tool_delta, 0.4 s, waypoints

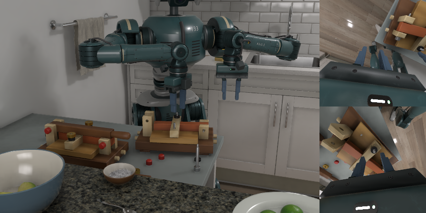R 65 412 1245, 0 100 0, 63 0 77, 44. L 259 375 1258, 0 100 0, -99 1 10, 35. Base. Camera 543, 0 31 95, 100 1 0

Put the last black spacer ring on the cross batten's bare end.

R412445498500501546500 L500500500 B500500500
